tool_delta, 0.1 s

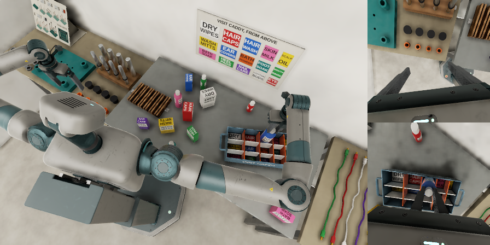R 418 933 395, 0 100 0, 99 0 -14, 25. L -654 885 657, 0 100 0, 97 0 -24, 128. Base. Camera 1890, -3 90 43, 100 3 0

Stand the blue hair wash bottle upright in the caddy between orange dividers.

R499499502500500500512 L500500500500500500500 B500500500
